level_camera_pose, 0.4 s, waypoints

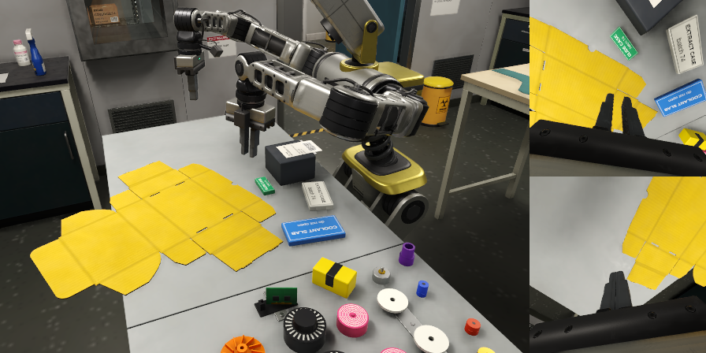R -217 408 1163, -2 100 -7, -15 -7 -99, 0. L -50 465 914, -7 100 -1, 84 5 -54, 15. Base. Camera 623, -1 51 86, 100 2 0
R446602541498600493485493401000 L488616479493600499584505446015 B500500500

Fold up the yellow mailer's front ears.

R443609539493599490447488416000 L490621474489599494599511497000
